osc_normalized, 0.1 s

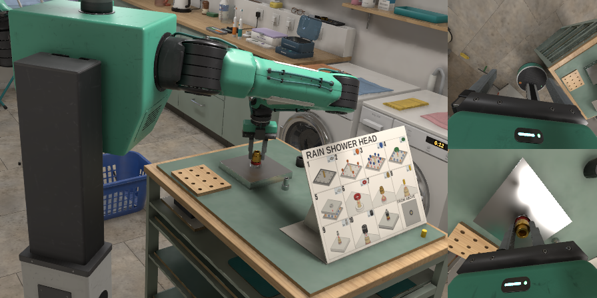R 574 -311 79, 0 0 -100, 27 -96 0, 31. L 610 294 406, 0 0 -100, 0 -100 0, 110. Base. Camera -1071 -595 837, 89 22 -41, 27 -96 7

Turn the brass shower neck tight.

[0.000, 0.002, 0.000, 0.000, 0.000, -0.331, 0.56, 0.000, 0.000, 0.000, 0.000, 0.000, 0.000, -1.00, 0.000, 0.000, 0.000]
